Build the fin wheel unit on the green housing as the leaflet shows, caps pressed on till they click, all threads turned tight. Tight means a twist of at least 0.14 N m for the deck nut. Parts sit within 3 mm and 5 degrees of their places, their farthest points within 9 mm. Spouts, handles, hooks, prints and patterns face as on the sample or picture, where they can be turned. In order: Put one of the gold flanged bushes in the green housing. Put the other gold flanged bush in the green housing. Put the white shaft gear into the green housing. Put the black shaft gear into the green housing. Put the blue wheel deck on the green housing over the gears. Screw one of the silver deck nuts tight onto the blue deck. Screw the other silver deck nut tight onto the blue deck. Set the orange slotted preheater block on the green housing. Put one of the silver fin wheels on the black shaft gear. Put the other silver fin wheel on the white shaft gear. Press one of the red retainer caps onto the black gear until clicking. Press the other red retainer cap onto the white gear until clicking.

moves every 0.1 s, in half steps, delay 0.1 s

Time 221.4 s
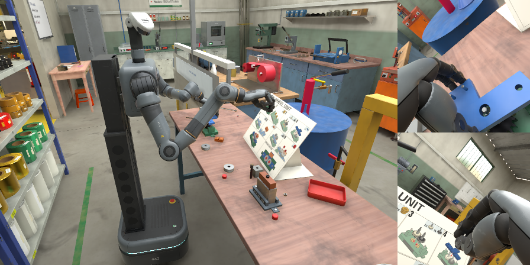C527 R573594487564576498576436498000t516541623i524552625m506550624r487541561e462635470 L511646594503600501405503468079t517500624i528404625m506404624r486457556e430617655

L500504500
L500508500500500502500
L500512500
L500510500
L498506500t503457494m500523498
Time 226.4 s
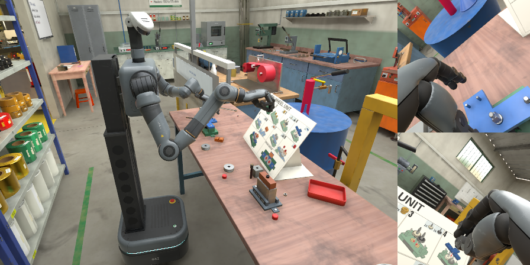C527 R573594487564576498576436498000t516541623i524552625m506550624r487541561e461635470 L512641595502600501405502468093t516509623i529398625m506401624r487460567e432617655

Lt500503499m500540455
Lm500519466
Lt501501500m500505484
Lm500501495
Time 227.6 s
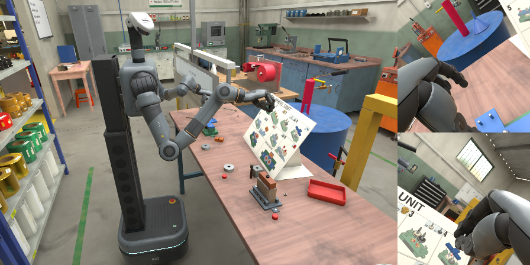C527 R573594487564576498576436498000t516541623i524552625m506550624r487541561e462635470 L514629596524597499408522469046t517497623i527412624m506456575r487460567e421627647

L539456547507498462500t500490488i499510490
L547466553507498462500t500490494i499510496
L552476558509498462500t500490498i499510499
L558486560510498467500t500496500i499505500
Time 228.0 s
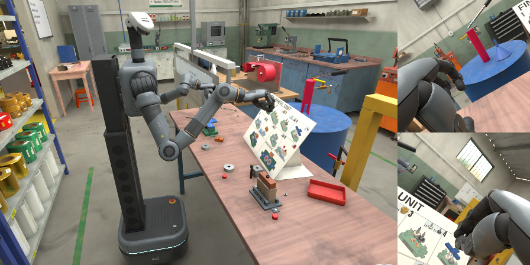C527 R573594487564576498576436498000t516541623i524552625m506550624r487541561e462635470 L523619606549587503418548469024t517482608i526427609m506456575r487460567e412631641

L564496564512496473500t500498500i500504500
L569510571513496481500e515494511
L573522573511496491500t500498500e529490516
L573536573508498503500t500497500
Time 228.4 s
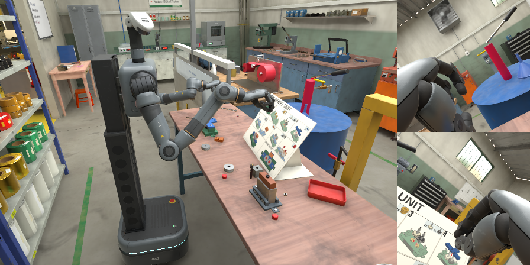C527 R573594487564576498576436498000t516541623i524552625m506550624r487541561e462635470 L537617621565575512430566472016t517477608i526433609m506456575r487460567e412630643

L570548569505498510500t500501500i500501500
L562556562501498520500t500498499i499504498m500500498r500500499
L553564552496498530500t500499500i500501500m500500499r500499500
L545568543494498536500t500497499i500502499
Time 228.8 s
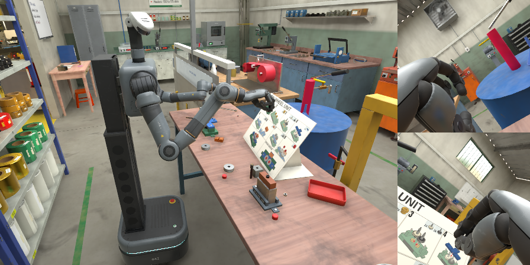C527 R573594487564576498576436498000t516541623i524552625m506550624r487541561e461635470 L552627636560579515426561474013t517476607i526435609m506456575r487460566e421627647

L536570534493498538500t500499500i500498501m500500501r500500501
L528572526491500538500e553472516
L523572522490500535500e551474511
L519570515490500535500
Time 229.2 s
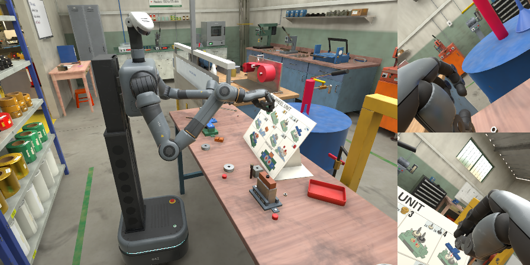C527 R573594487564576498576436498000t516541623i524552625m506550624r487541561e461635470 L559643643536593511412538470011t517473607i526435609m506456575r487460567e433621651

L513570511490500535500
L510560507492500532500
L506546502494500524500
L504526502497500514500
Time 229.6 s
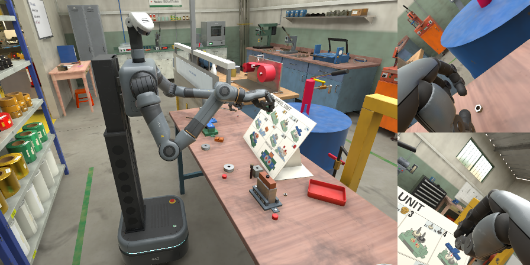C527 R573594487564576498576436498000t516541623i524552625m506550624r487541561e462635470 L562658646511599504406512469011t517473607i526435609m506456575r487460567e444617650

L500510502498500506500
L498502500
hold
hold
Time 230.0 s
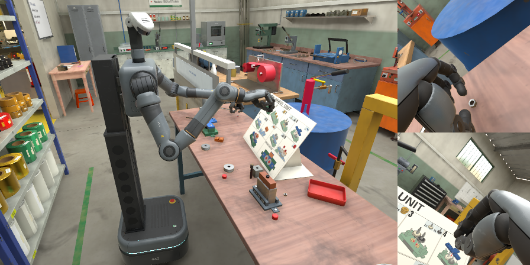C527 R573594487564576498576436498000t516541623i524552625m506550624r487541561e462635470 L562662646505600501405505468011t517473607i526435609m506456575r487460567e446617649

L506502500500510500500
L512504503500520498500
L514506505500526498500
L514510505500528498500
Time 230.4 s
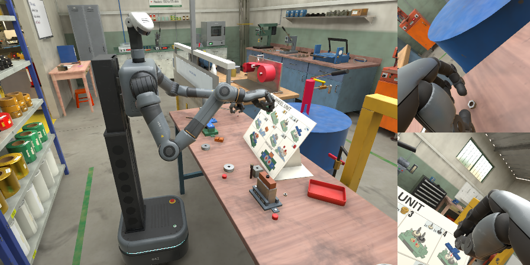C527 R573594487564576498576436498000t516541623i524552625m506550624r487541561e462635470 L563662646505600501403506475011t517473607i526435609m506456575r487460567e447616650

L512516503500520500500
L508524501500510500500
L504524500
L500518500
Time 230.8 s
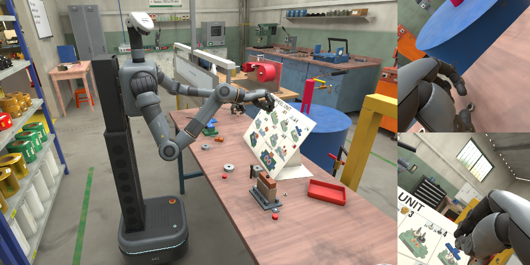C527 R573594487564576498576436498000t516541623i524552625m506550624r487541561e462635470 L566666647506600501401506490011t517473607i526435609m506456575r487460567e449614650

L498508500
hold
hold
hold
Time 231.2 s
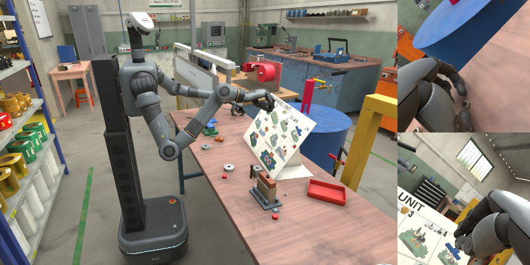C527 R573594487564576498576436498000t516541623i524552625m506550624r487541561e462635470 L566668647506600501401506490011t517473607i526435609m506456575r487460567e449615649

Lt500498500i500503500
Lt500495500i500505500
Li500505500
L500500500i500505500
Li500505500
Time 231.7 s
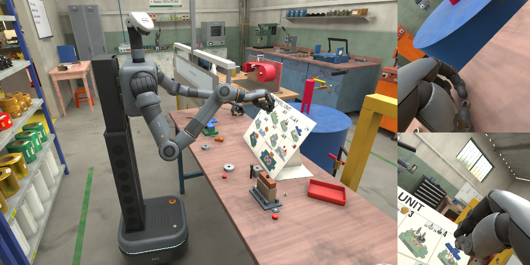C527 R573594487564576498576436498000t516541623i524552625m506550624r487541561e462635470 L566668647506600501401506490005t517469607i525439609m506456575r487460567e449615649

Lt500499500i500505500
Lt500498500i500505500
Lt500497500i500505500
Lt500499500i500501499r500500499
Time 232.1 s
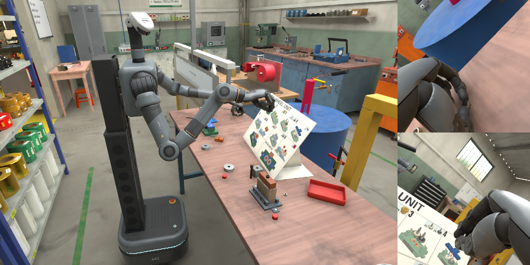C527 R573594487564576498576436498000t516541623i524552625m506550624r487541561e462635470 L566668647506600501401506490001t517468608i525445610m506456575r487460567e449615649

Lt501497498i500503497m500500497r500500497
hold
Lt501495498i500505497m500500497r500500497
Li500505498m500500497r500500497
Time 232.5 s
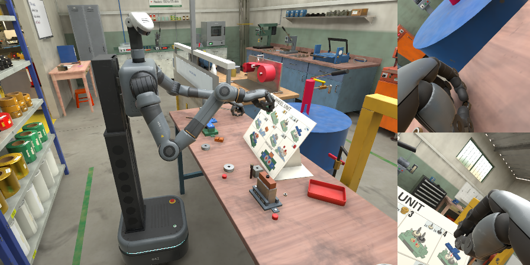C527 R573594487564576498576436498000t516541623i524552625m506550624r487541561e462635470 L566668647506600501401506490001t517468607i525445609m506456572r487460564e449615649

Lm500500497r500500497
Lm500500497r500500497
hold
L500494500m500500497r500499498
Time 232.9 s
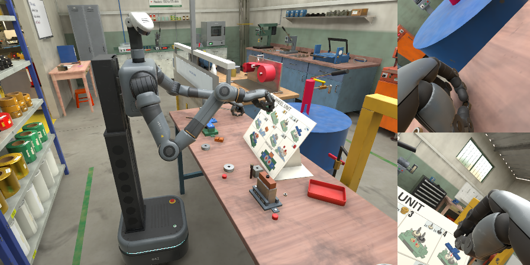C527 R573594487564576498576436498000t516541623i524552625m506550624r487541561e462635470 L566668647506600501401506490001t517468607i525445609m506456569r487460561e449615649

L500486500
L500480500
L500478500500500498500m500499498r500499499
L502472496503500492500
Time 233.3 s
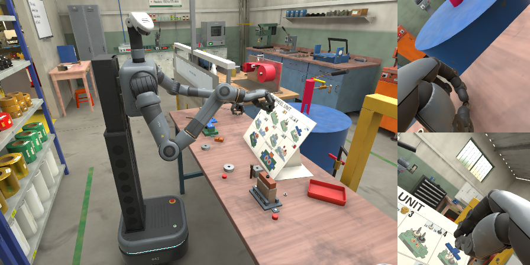C527 R573594487564576498576436498000t516541623i524552625m506550624r487541561e462635470 L566665647506600501401506490001t517468608i525445609m506456566r487459559e449614650

L505462490505500486500
L507442480506500476500
L508426474508500468500
L504418466508498464500e470516500
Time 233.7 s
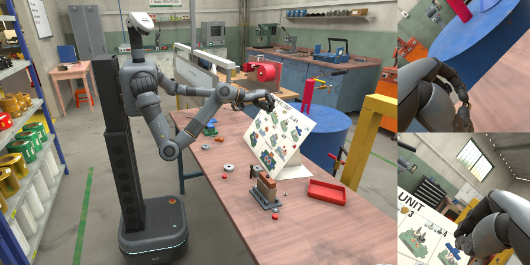C527 R573594487564576498576436498000t516541623i524552625m506550624r487541561e462635470 L567655644520598504403520490001t517468608i525445609m506455565r487458558e446615651

L501416458507498462500
L494416447505498462500
L486418439503498462500
L479424430500496464500
